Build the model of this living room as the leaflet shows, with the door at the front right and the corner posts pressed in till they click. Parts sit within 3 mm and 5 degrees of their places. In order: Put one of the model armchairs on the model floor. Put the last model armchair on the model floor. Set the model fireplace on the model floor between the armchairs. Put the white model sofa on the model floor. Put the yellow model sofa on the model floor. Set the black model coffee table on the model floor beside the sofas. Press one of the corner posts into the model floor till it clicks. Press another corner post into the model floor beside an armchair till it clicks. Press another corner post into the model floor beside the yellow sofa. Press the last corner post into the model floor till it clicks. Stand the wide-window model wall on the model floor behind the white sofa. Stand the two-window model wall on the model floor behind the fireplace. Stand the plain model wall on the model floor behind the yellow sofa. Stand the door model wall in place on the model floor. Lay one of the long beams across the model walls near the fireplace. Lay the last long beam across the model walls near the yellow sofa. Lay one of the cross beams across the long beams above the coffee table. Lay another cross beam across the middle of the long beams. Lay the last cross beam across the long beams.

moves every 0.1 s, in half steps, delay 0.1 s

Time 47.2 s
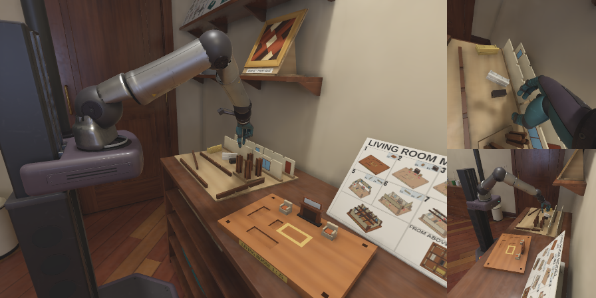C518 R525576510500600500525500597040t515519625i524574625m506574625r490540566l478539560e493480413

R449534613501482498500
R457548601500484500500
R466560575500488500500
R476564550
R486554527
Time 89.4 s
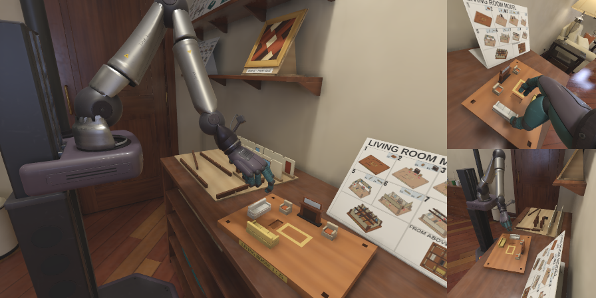C518 R528575404521595523578497438059t515510625i523585626m506584625r490540566l479539560e461451433

R489494644492462507500
R489496647492462507500
R487496645491462505500
R488496648491462505500
R486496647491460505500r500500501
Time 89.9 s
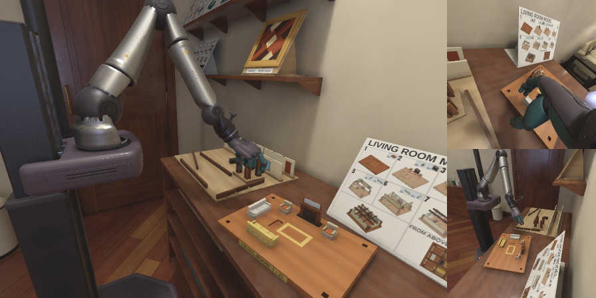C518 R526574430512597522591498458059t515510625i523584626m506584625r490540566l479539560e450451444

R488494648491460505500
R487494645489462504500
R488494645490462503500
R488496645489462501500
R489496647489462501500
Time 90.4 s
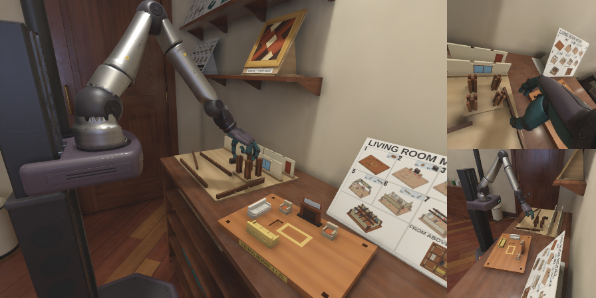C518 R523574462504599516599499486059t515510625i523584626m506584625r490540566l479539560e441453453

R489496647489462501500
R488494648489462501500
R486494647490460500500
R486498644490462500500e507524523
R487504643491462498500e514530524
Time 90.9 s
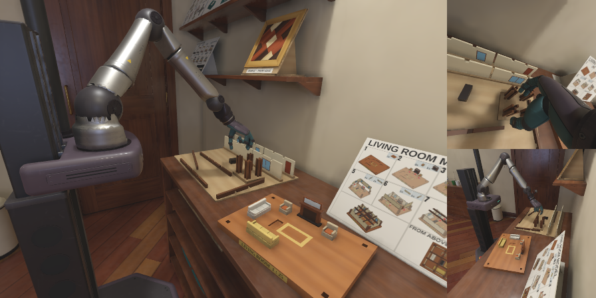C518 R521573491500600508599499512059t515510625i523584626m506584625r490540566l479539560e437457459

R488516638491464498500e519540530
R490530629491466498500
R488550613493470499500
R490570591494476498500
R492580562497484498500
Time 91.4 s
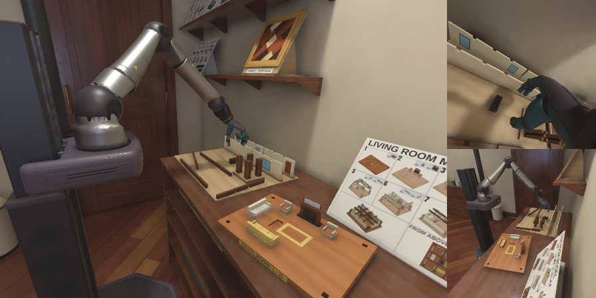C518 R518579517499600501594500535059t515510625i523584626m506584625r490540566l479539560e441465465

R496578538498490499500
R498562519
R498542506
R499524502
hold
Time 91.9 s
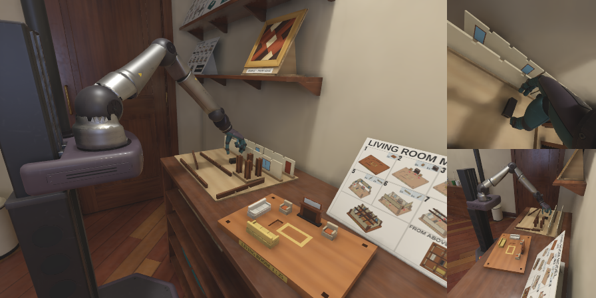C518 R518592524500600500592501540059t515510625i523584626m506584625r490540566l479539560e443477473

hold
R500500497
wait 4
R501498496
hold
hold
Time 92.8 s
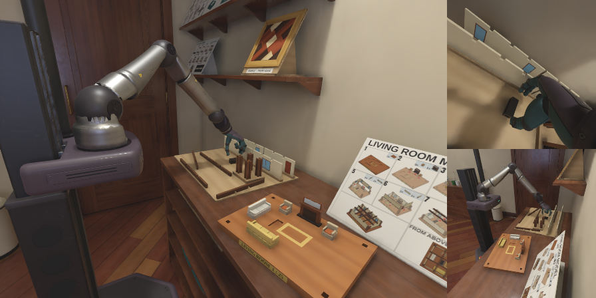C518 R518593524500600500592500540059t515510625i523584626m506584625r490540566l479539560e443478473

hold
R498508496501498498500
R500518497
R500534497
R498540499t500503500i500496500m500495500
R500540497
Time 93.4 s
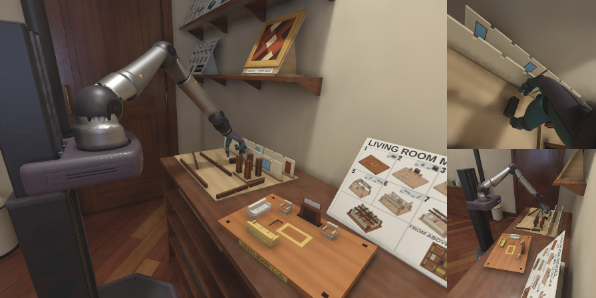C518 R518595524500600500591500541059t515510625i523584626m506584625r490540566l479539560e443480474

R498530499t500503500m500495500
R500518497t500504500i500495500m500495500
Rm500495500
Rt500504500i500495500m500495500
Rt500499500i500494500m501500500
